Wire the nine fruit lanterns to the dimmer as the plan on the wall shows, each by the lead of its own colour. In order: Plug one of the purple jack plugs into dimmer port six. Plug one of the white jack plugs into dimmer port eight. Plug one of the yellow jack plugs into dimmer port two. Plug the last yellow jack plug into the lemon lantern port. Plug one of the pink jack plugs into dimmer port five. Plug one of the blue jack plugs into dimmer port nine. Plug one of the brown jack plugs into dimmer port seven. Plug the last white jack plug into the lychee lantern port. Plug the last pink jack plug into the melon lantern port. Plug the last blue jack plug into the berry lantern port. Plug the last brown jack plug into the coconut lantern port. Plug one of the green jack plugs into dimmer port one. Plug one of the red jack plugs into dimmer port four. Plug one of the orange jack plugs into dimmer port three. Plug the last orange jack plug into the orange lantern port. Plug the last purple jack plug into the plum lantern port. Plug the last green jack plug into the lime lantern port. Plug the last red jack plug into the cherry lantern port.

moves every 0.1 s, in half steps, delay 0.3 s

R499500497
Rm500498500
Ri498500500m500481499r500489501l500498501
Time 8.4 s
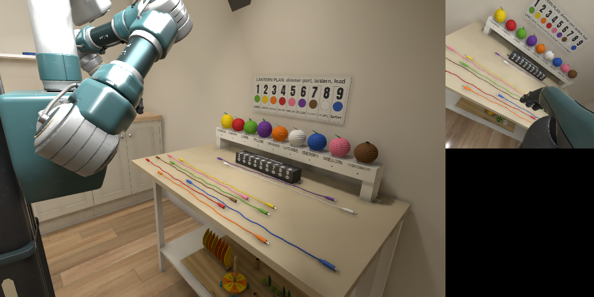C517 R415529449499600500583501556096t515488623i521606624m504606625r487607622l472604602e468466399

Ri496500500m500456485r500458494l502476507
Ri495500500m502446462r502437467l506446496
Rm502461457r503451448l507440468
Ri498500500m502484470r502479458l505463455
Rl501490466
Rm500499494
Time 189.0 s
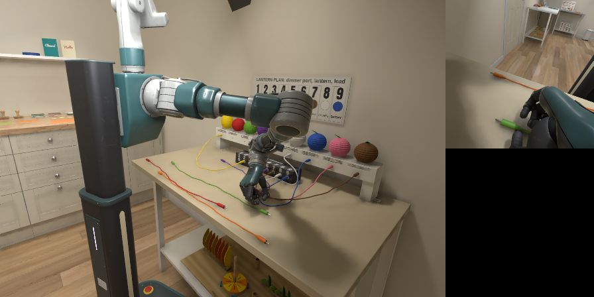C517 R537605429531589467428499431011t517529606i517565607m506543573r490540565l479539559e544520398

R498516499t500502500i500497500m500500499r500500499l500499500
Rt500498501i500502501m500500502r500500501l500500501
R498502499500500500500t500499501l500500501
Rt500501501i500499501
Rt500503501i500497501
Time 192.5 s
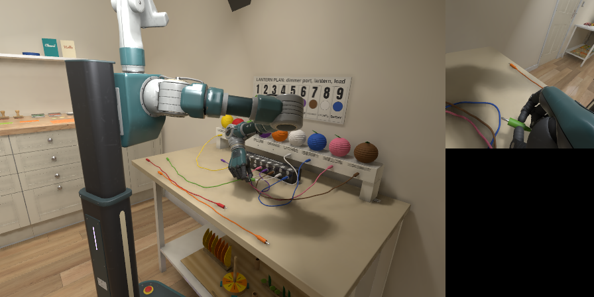C517 R528596463542589483473494404001t518535606i519557607m506545563r490543556l478542551e550522435

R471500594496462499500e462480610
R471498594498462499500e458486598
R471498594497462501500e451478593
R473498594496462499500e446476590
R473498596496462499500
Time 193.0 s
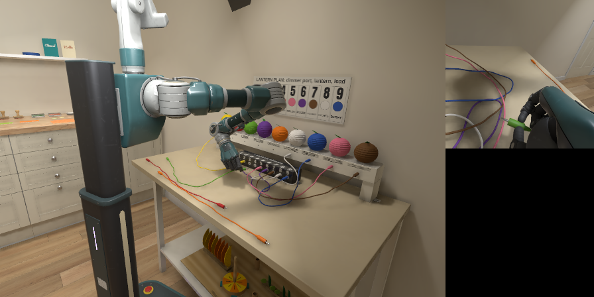C517 R523596487546589494504491401001t518535606i519557607m506545564r490543556l478542551e544516462

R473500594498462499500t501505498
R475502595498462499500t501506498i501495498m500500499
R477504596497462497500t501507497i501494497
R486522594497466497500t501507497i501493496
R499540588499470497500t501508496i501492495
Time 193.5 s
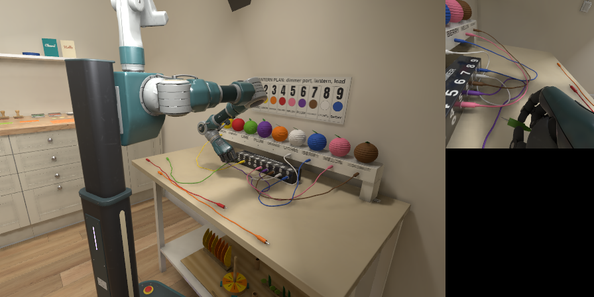C517 R516597513546589507538487408000t518535606i519557608m506545564r490543556l478542551e530512484

R509548570500478500500t501509496i502491495e469544525
R511544550500486500500i502491495
R510528526
R506508513503498499500
R503500503t501507496i501492495
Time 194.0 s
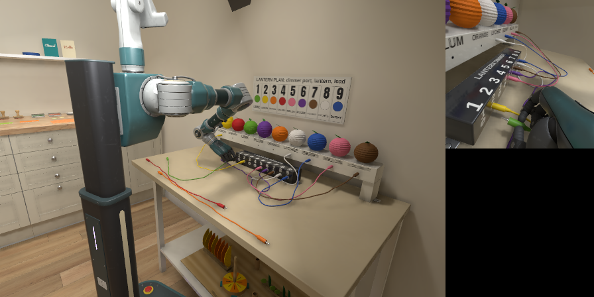C517 R515605536544588516560484422000t518536606i519557608m506545563r490543556l478542551e518518496

R504498501t500504498i500494497
Ri500495498
hold
hold
hold
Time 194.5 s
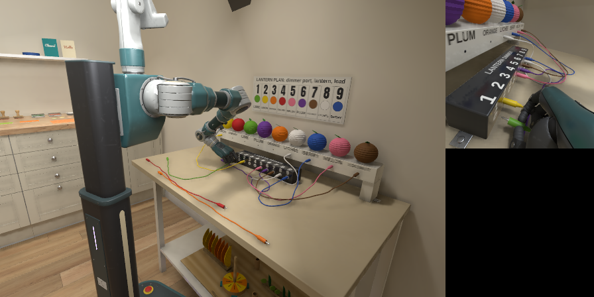C517 R517607539544588517561485423000t518536606i518557608m506545563r490543556l478542551e516521497

hold
hold
R496498499
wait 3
R501498503
R504498506
R506498506
R506500506
R506500506
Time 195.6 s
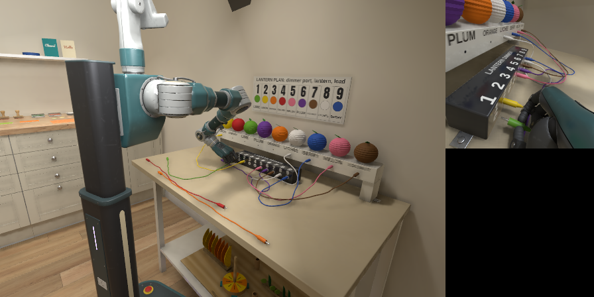C517 R518607539544588517561485423000t518536606i518557608m506545563r490543556l478542551e516521497

R504498506
R501498504t501503499i501495497m500500501
R499498502
Rt501505498
Ri501494496m500500499
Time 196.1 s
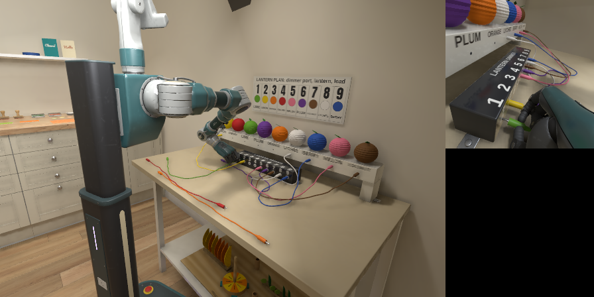C517 R520607541544588517561484423000t518536606i518557608m506545563r490543556l478542551e516521497

Rt502509496i502491494m500500499
R502500501t502515492i503486490m500500501r500500501l500500501
Rt504523485i505479484m500500501
R503498503500504500500i505479483
R503496503500506500500t504523485i505478483m500500499r500500499l501500499
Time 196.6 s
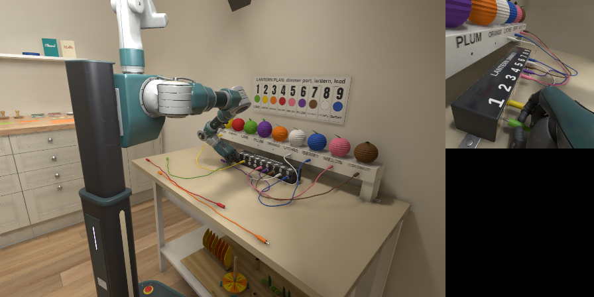C517 R520607541544588517562485423000t518535606i519557608m506545563r490543556l478542551e516521497

R507496504500508500500
R511496506500510500500
R515496511501510498500
R518496514501510498500
R525496519501508498500
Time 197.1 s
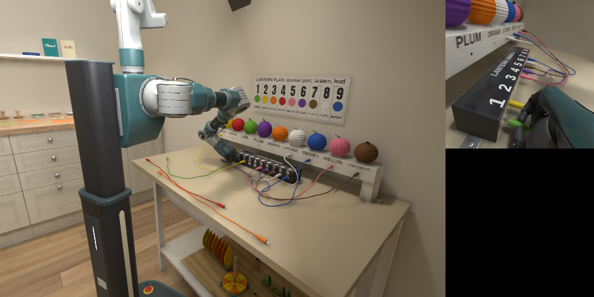C517 R520607542544588515558485420000t518536606i518556608m506545563r490543556l478542551e515522497

R527496521501506498500t505523484i505478483
R524496518
Rt505517489i504482488
R510496508503496499500t502506498i501493497
R507496504503494499500t501499500i500499500
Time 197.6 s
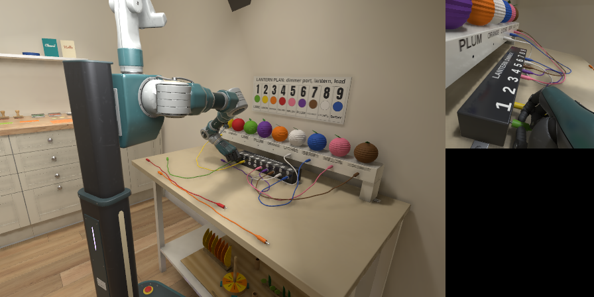C517 R523607544545588512553484417000t514537606i518557608m506545563r490543556l478542551e514523498

R506496502500494500500t501498500i500501500
R503498499500494500500t502497500i500502499
R494498494500492500500t501497501i500502499
R490498492500492500500t500495501i499504500
R492498493
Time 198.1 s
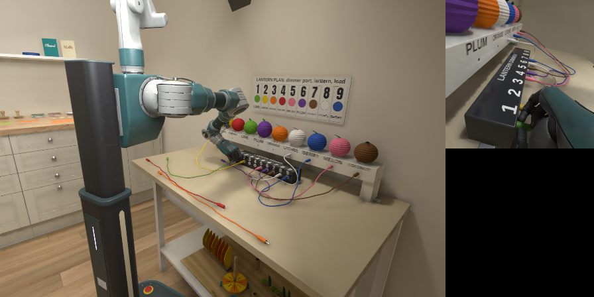C517 R524607545545588514556484419001t513536605i518558609m506545563r490543556l478542551e515522498

Rt502499500i500503500m500499505r500499502l500500503
Rm500500506r500498506l500499503
Rm500500506
R496496499t501500500m500500504r500499504l500500502
R494484498r500500502l500500502
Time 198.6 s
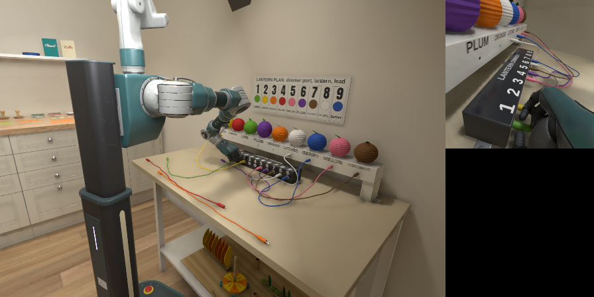C517 R523607544544588516560485421008t515531606i518563608m506544566r490542558l478541552e516521497

R490466497m500499502r500500502
R485446493t501500500m500500502r500500502l500500502
R479434487500504500500m500500502r500500502
R477440467500512500500m500500502r500500502l500500502
R476454444502520501500t500497501i499502500e518464485
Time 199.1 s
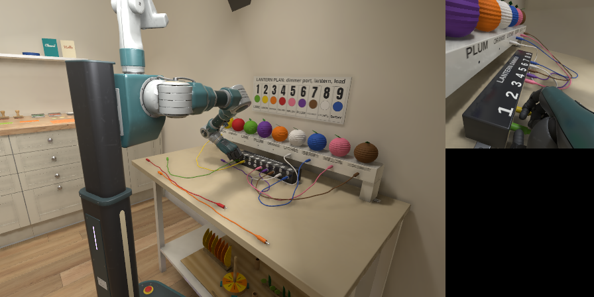C517 R523603544544588516560485421007t516531606i518563608m506544571r490541563l478541556e517519497

R476476425504528501500t500495501i499504500e521474482
R476492412504534501500t500496500l501499501e519472481
R478500407501538503500e521486480
R478498407501538503500e531494470
R478502407503538503500l500499501
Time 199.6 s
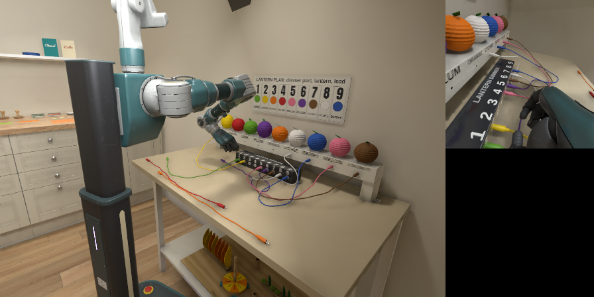C517 R517590533546588512549487414011t517528607i517565608m506543574r490540566l478541558e521509493

R478502407504538501500
R478500407504538501500
R478500407502536501500
R479500405502536501500l501500500
R479502405504538499500
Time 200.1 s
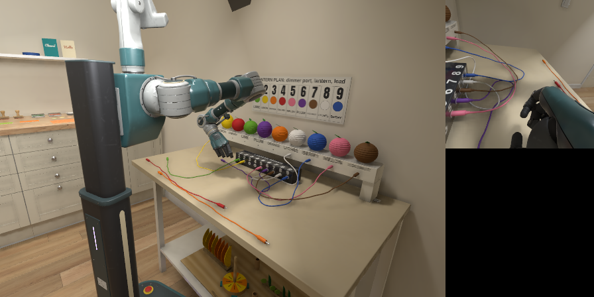C517 R512590508546589500518490402014t517526606i517567608m506543574r490540566l478539559e529507484

R478502407504538499500e535502444
R478500407502538501500e535506438
R477500408502538501500e539514426
R478502407503538499500e536516421
R480506407503536499500
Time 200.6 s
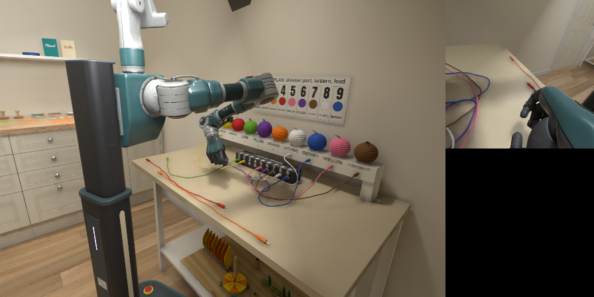C517 R507590482544589488485494401014t517526606i517567608m506543574r490540566l479539559e539508471

R479512409503536499500
R479528411503534499500e525536409
R481540418503532499500
R484544432503528499500e512548411
R488538448503520499500e506544424
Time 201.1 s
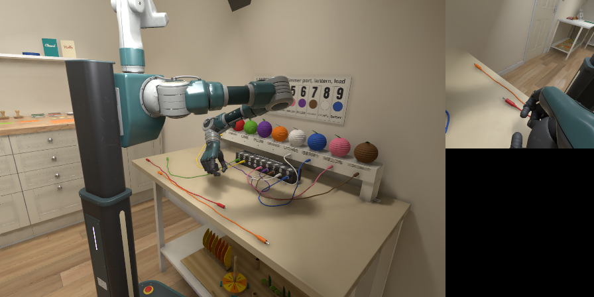C517 R501592455538589475450498413014t517526606i517567608m506543574r490540566l479539559e549514446

R491522470501510498500
hold
R497500501
hold
R499502496t500503500i500497500
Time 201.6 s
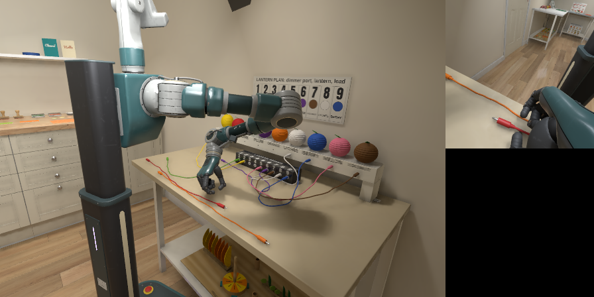C517 R498601441535589470435500424014t517526606i517567608m506543574r490540566l479539559e550522432

R504514482500502500500t500502500i500498499e501514465
R511528468500504500500t500505499i501495498m500500498r500500498l500500498e498520449
R513538466t500499500i500499500m500500501r500499500l500500501e498518453
R511542474500502500500t500502499i500497499m500500499r500500499l500500499e499514472
R504536487t500499501i500501501m500500501r500500501l500500501e498516487
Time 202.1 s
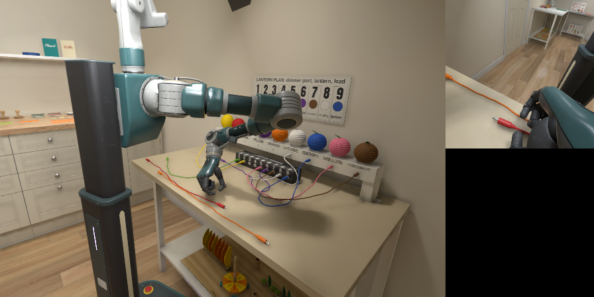C517 R498602440534589470435499424011t517528606i517566608m506543574r490540566l479539559e550523430

R499526496t500501500i500498500
R498514499i500501501
hold
Rt500504501i501496501
hold
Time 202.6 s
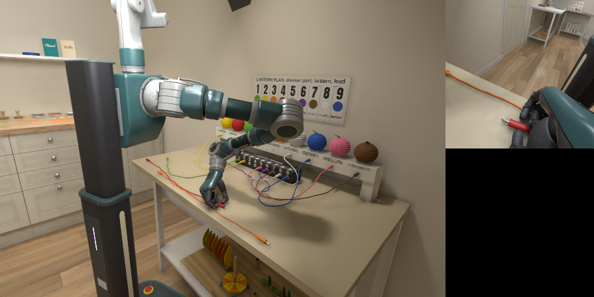C517 R501611434533589469433499426009t517530606i518563607m507543574r490540566l478539559e549528424

Rt499504500i500495500
Rt499503500i500495500
Ri500495500
Rt500501500i501495500
Rt500501499i501496498
